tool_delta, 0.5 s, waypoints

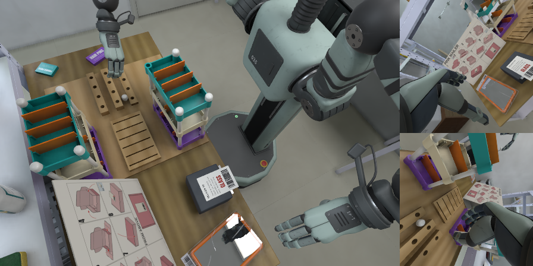R -234 589 506, -33 93 -17, 46 0 -89, 31, tips 13 18 105, 18 61 106, 3 61 105, -10 62 103. L 239 458 39, 0 100 0, 91 0 41, 81, tips 13 10 103, 18 -89 104, 3 -89 105, -11 -90 102. Base. Camera 1576, 7 90 44, 100 -8 0

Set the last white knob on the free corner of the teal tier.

R553499629500500500499t500501500i500499500m500499500r500499500 L500500500 B500500500
